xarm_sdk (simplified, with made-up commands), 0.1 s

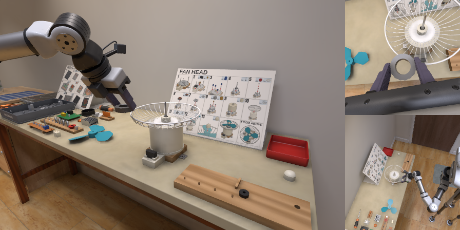R 680 89 998, 58 5 -81, 10 -100 1, 51. Base. Camera 314 -320 1140, 79 52 -32, 54 -84 -3
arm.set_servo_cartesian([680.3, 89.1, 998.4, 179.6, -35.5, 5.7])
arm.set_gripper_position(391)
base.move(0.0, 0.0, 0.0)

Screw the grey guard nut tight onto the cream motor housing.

arm.set_servo_cartesian([694.1, 76.7, 1002.5, 179.7, -35.0, 14.7])
arm.set_gripper_position(314)
base.move(0.1, -0.1, 0.0)
